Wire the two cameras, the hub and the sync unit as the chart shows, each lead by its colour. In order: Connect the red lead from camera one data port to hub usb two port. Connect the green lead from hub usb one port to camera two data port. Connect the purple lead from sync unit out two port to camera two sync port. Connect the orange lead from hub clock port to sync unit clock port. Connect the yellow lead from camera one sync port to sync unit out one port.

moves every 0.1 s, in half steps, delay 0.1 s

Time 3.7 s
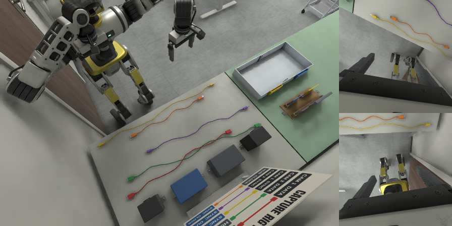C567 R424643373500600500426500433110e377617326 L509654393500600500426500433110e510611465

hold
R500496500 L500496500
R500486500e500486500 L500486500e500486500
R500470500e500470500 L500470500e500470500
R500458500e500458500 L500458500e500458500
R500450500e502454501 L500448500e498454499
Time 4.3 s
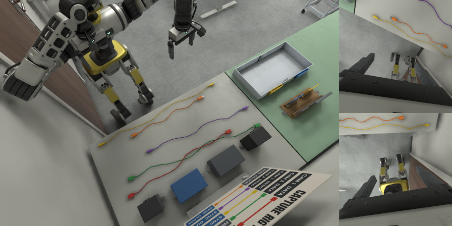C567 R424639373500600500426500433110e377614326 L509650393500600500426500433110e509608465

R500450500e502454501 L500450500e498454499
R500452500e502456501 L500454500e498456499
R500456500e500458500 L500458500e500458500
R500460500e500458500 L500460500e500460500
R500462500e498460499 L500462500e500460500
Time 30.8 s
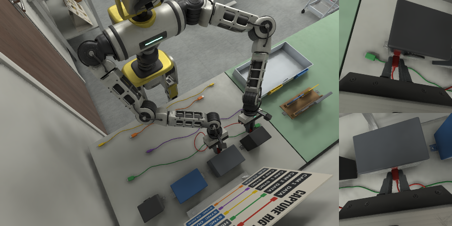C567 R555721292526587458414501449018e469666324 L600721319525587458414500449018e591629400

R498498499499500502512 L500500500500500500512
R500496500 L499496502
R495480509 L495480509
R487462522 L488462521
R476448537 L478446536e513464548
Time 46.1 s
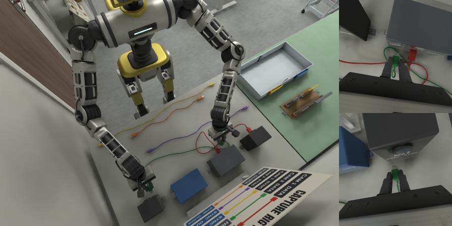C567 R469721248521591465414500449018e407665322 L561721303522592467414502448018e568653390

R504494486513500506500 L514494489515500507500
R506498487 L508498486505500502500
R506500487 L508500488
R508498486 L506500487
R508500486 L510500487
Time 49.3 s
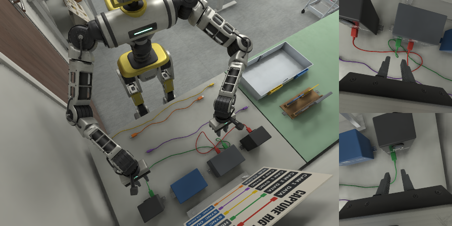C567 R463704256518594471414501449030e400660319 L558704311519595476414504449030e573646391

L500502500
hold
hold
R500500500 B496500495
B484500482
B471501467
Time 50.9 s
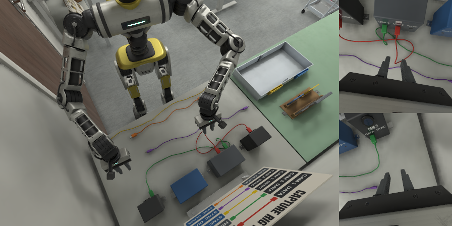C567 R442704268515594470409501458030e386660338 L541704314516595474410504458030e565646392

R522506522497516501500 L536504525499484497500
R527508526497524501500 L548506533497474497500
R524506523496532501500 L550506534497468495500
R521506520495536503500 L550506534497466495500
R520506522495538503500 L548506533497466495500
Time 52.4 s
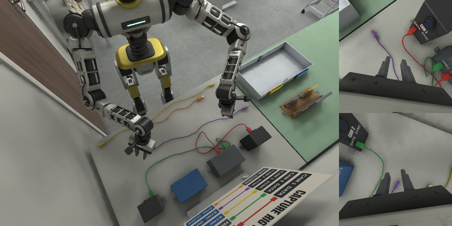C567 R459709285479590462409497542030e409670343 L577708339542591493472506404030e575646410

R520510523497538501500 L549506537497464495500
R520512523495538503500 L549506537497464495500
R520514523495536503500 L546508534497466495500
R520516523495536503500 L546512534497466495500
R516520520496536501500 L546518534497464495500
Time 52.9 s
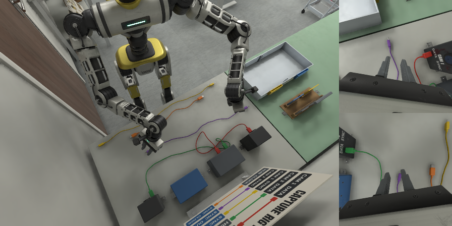C567 R464712291465588469429497571030e422670346 L590710348546589506505504400030e577646415

R515524518496536501500e538490506 L542524533497464495500
R510528514496536501500 L531536527497466495500e496508494
R507530511497534501500 L520544517497468495500
R502532507499522502500 L510540508497480497500
R501528503 L503532503498492499500
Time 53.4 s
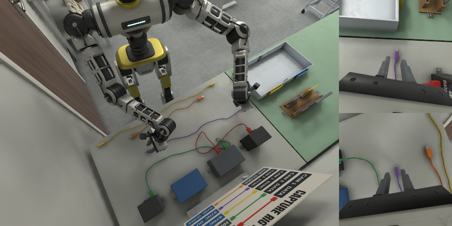C567 R467718296455587479457500590030e433668348 L600718356546587519537501407030e575649415

R500516500 L501516503
hold
L499500497
hold
hold
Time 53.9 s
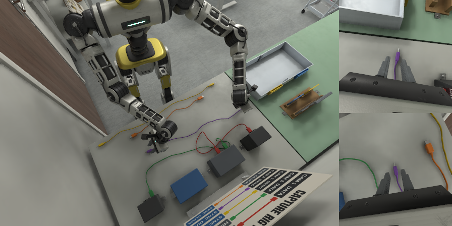C567 R468722296454587480460500592030e435667349 L600722357545587520540500408030e574650414

L500500500
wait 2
R496514499498500499494 L509510499501498498494
R493526496 L518522497
R489532494 L520530498500496500500
R489526494 L518528504
R489520496 L513522504
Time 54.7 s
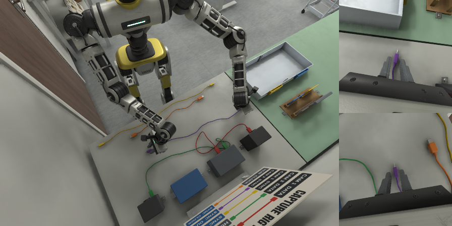C567 R466726295454587480460500592024e434668350 L603725356546586521541500409024e573652412

R492514497 L509514503
hold
hold
R500500500500500500476 L500500500500500500476
R500500500
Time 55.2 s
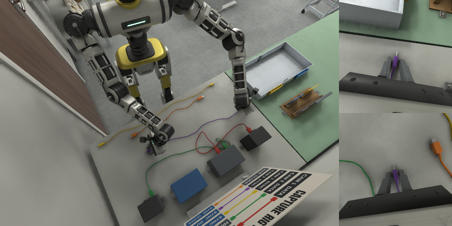C567 R465730295454587480460500592024e434669350 L605730357545587521542500409024e572653411

hold
L498500499
hold
hold
hold
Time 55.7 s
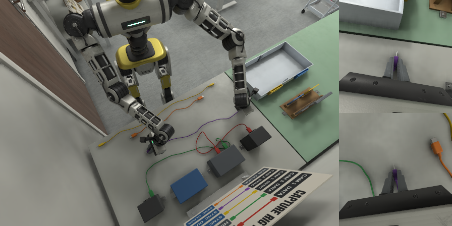C567 R465730295454587480460500592011e434669350 L605730357545587521542500409011e572653411

hold
R500482500500496500500 L500476500500502500500
R501468498500490500500 L496452499500506500500
R499468497500478500500 L482432490500516500500
R501478496500468500500 L465430480500524500500
R500482494500464500500 L443448468500528500500e509480499
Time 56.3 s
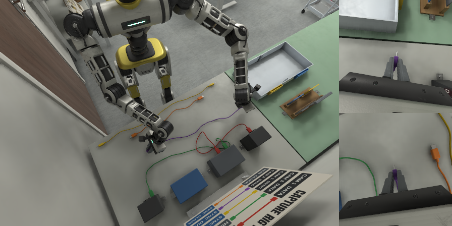C567 R465725294456587476452501588011e430670350 L603721356547587518536500407011e575650414

R500482494499464502500 L427472461502528501500
R501484492499462502500 L416490455502528501500
R501484492500462500500 L413498456500528500500
R501482490500464500500 L415500457500528500500
R501484490500464500500e462500487 L415502457500528500500
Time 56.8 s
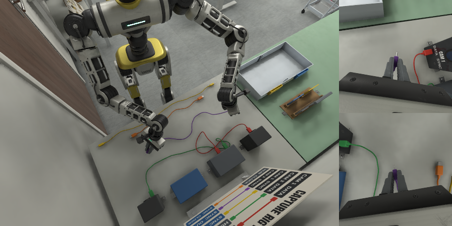C567 R465720292467586462425501566011e420674349 L584713346550586505511500401011e574649411

R500486487502464501500 L414502454500528500500e477510461
R498486487502464501500 L413500456500528500500e476508458
R496488486500464500500 L413500456500528500500e472510459
R496490486500464500500 L415502457500528500500e470512458
R497490484501462498500 L414500454499528502500e466510457
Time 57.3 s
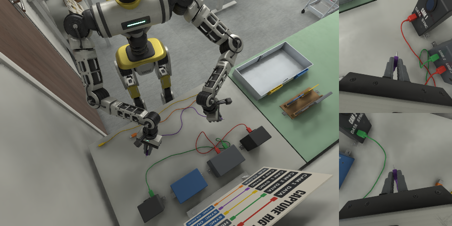C567 R465716289481586453407500537011e410673346 L561714334550586493485500401011e567653400

R497492482501462498500 L413500456499528502500e463510458
R497494482500464500500 L413500456500528500500e460508457
R497496484500464500500 L413502456500530500500e457508458
R497496484498464499500 L413500456500530500500e454506460
R497496484498464499500 L413500458500528500500e453504459
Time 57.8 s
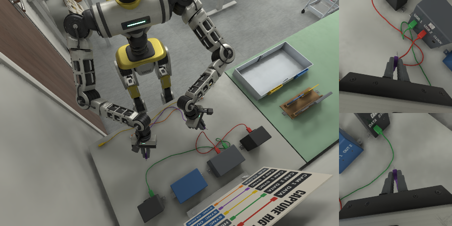C567 R464714285500587450400500500011e400671344 L535714321545587478456500410011e557655389

R497498484500462500500 L411502456499528502500e450502460
R495498484500462500500 L413502456499528502500e448502461
R495500484500464500500 L413500456498528499500e445500463
R496502486500464500500 L411500458498528499500e442498464
R496500486500464500500 L411500458500530500500
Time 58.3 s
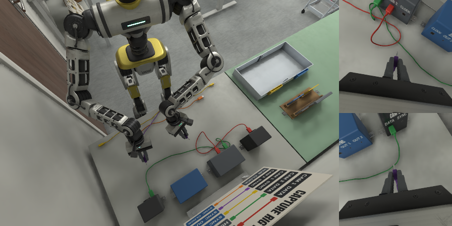C567 R463714280517586453406500466011e391668342 L511714309538586467434500424011e543656378

R494500485500464500500 L415500459499528502500
R496500488500468500500 L427500465499524502500
R497500491500476500500 L444500473500518500500
R499500496500488500500 L469498485500510500500
hold
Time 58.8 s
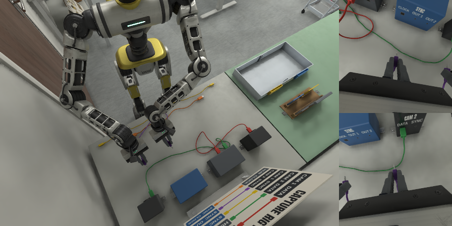C567 R462714277529586459419500441011e386664341 L492714300530587460420500440011e528655371

L500500500
R500500500
B501500499
B510500494
B525500485
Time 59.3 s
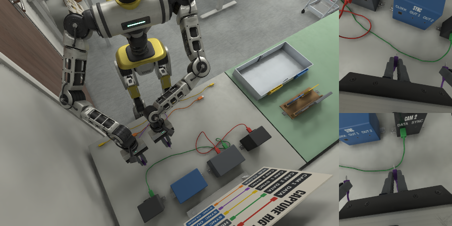C567 R462714277530586459419500441011e386664341 L491714299530587460420500441011e527655370

B539499476
L499504496 B546499471
B544499472
B533499479
L501498502 B516499490
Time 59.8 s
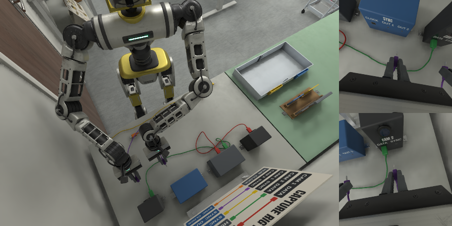C567 R454714256526586457414500449011e385664328 L486714276526587458415500448011e527655346

hold
hold
hold
hold
hold
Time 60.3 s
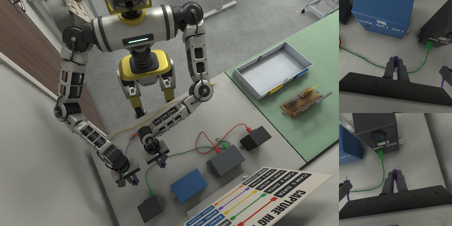C567 R453714255525586456414500450011e384664326 L485714274525587457414500449011e527655341

hold
R515522477 L515520477
R530542456500498500500 L529540453
R530538459 L528538457
R518522475 L516520475
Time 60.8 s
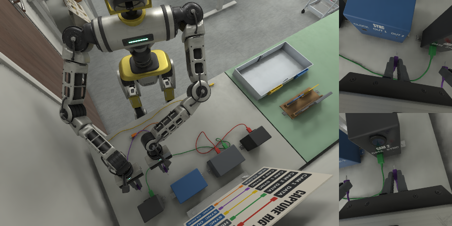C567 R457719249526587457414500449011e390665324 L489720268526587458414500449011e525655341

R507508489500500500500 L506506491
L503502497
hold
hold
hold
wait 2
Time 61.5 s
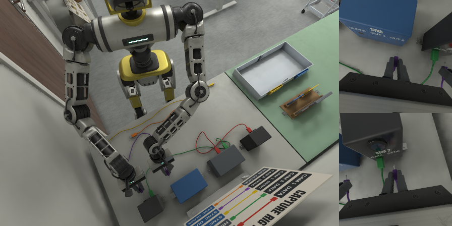C567 R458721247526587457414500449011e395665322 L490721266525587457414500449011e524656341

R500500482 L513500489498498500500
R502502464 L525500479
R507500467 L523500479498500500500
R509500479 L516500483
R507498487 L509498488
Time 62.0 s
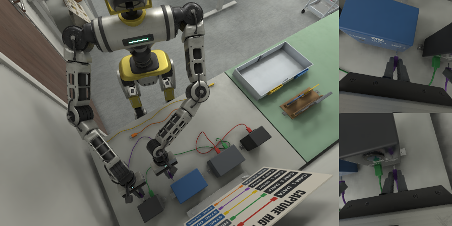C567 R459722242526587457414500449011e400663320 L494721263526586456414500448011e524655341

R507498487 L507498487
R509500486 L507500485
R507500485 L507500485
R507500487 L505498487
L504498491
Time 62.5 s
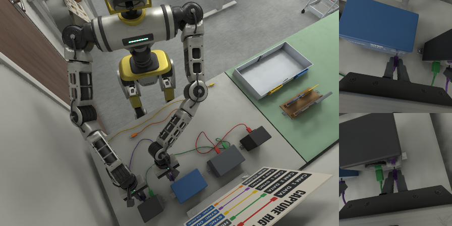C567 R461721239526587458414500449011e404661319 L496721260526586457415500448011e522654340

hold
hold
R508500483 L508498483
R514500474 L514498474
R513502476
L511498480
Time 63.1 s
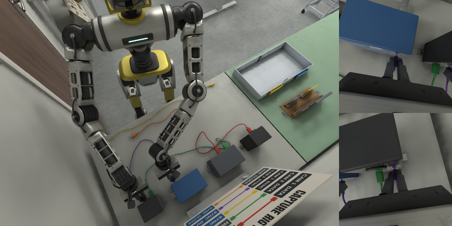C567 R462721237525587458414500449011e408660318 L497721258526587458415500448011e520654340

R508500483
hold
R507500485 L507498485
R504500493 L502498492
R498500502 L498498502
R498500502 L498498502
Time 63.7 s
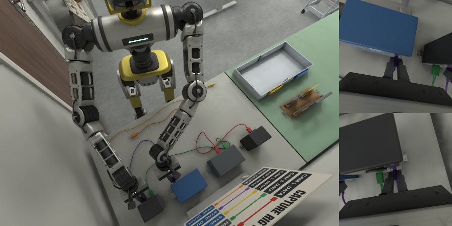C567 R462721237525587458414500449011e408660318 L497721258526587458414500448011e520654340

R498500502 L498498502
hold
hold
R500500500500500500512 L498498500500500500512
R500496500 L498496500
R494480509 L496482509
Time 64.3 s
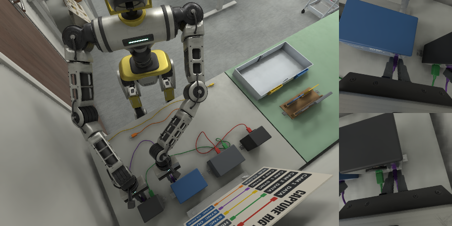C567 R462721237526587457414500449011e406661318 L497721258526586456414500448013e521654340

R487462522 L489464522e533488497
R477448538 L479448538
R471442547 L473442547
R471448547e434492512 L473446547
R476458542 L477458540
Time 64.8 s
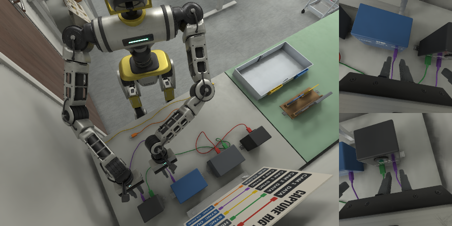C567 R457711244526586457414500449023e394662320 L493711265526586456414499449023e529652340

R486476526 L487476524
L496492509
L500500500
hold
B499500501
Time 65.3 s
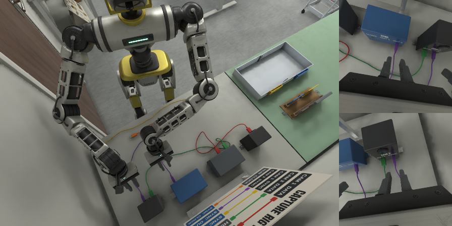C567 R454705250526587457414500449023e386660322 L489705271526586456414500448023e531651340

B493500505
B481500514
B468499523
R501496504 L501496504 B456499532
R501498502 B447498539
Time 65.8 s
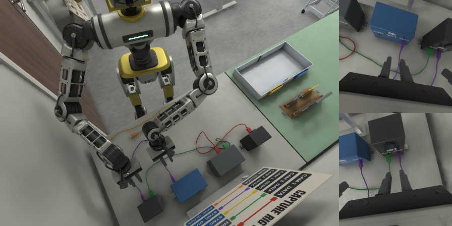C567 R458706256527587458416500446023e388660326 L493705279528586458416500445023e532651350

B440498544
B437497546
R500498500 B437497546
L500500500 B441497544
B447498539
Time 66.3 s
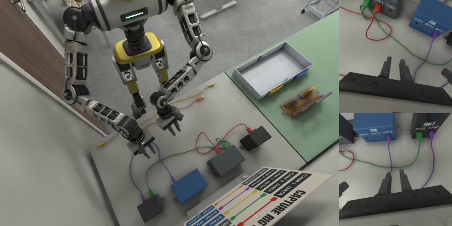C567 R473705289534587463426500433023e392660346 L503705316534586462426500432023e530651392

B456499533
B467499525
L499502497 B480500516
R498504496 L498502496
hold
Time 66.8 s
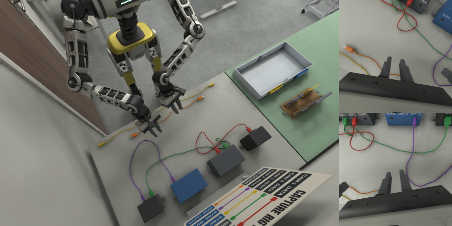C567 R479705312538587467434500425023e393660359 L506705343538586466434500425023e525651421

hold
hold
hold
hold
R500500500
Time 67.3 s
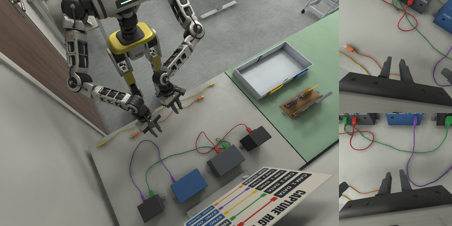C567 R479705311538587467434500425023e393660359 L506705342538586466434500425023e525651421

hold
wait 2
R487504502500508500510 L511502509500496500510
R472508504500516500500 L521504519500492500500
R470508503500526500500 L525506524500484500500
R476506502500534500500 L523506523500478500500
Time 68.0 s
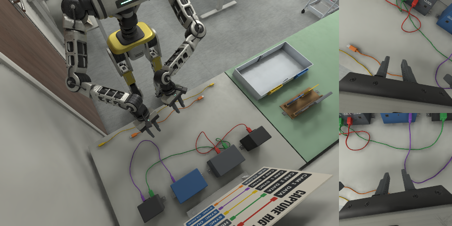C567 R476706312536587465430500429033e391661360 L508705344539586467437500423033e527651422

R477506503500536500500 L522506522500476500500
R477504500500538500500 L522504522500474500500
R476506502500538500500 L523504520500474500500
R476506502500536500500 L525504521500474500500
R476506502500536500500 L523506523500476500500
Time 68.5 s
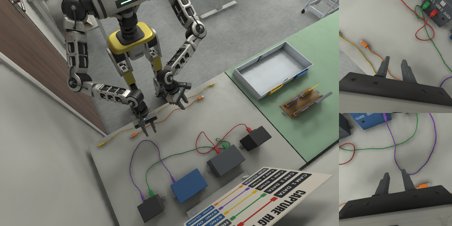C567 R470708312522587455410501456033e390664362 L515706350545586477455499411033e528653424

R476506502500538500500 L522506522500476500500
R475506504499538502500 L522504522502474501500
R475506504499536502500 L522504522502474501500e505498503
R476506505500536500500 L522504522500476500500
R476506505502538501500 L523504520500476500500
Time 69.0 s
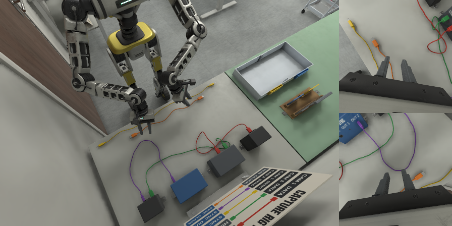C567 R462709313504586450400500492033e392667365 L521708357549586490480500402033e529655426

R476506505502538501500e512504503 L522506522500476500500
R475508504500536500500 L522506522500474500500
R475508504500536500500 L522506522500474500500
R476508505500536500500 L520506521500476500500
R478508506499538502500 L520508521500476500500
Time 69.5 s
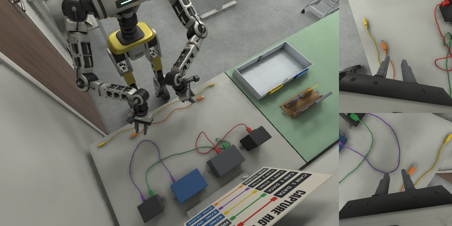C567 R456711314487587452404500527033e395669366 L527709363550587501503500400033e530656427

R478510506499538502500 L520508521500476500500
R478510506500536500500 L520510521500474500500
R477510507500536500500 L518512520500474500500
R477512507500536500500 L517516519500476500500
R480514507500536500500 L515516518500476500500
